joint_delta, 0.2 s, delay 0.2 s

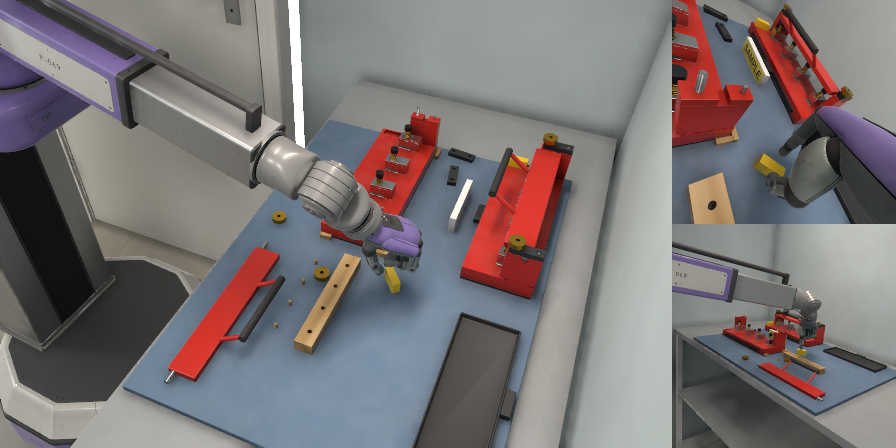R joints 5 81 203 31 -58 -58, 796 30 59, 0 0 -100, 75 67 0, 10, tips 15 27 122, 15 67 123, 6 36 87, -8 31 78, -18 32 70. Torso joints 668. Base. Camera 1029 -627 820, -33 64 -69, 89 46 0

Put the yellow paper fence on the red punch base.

R502481507515511471501t500500500i500500500m500500500r500500499l500501500 B500500500
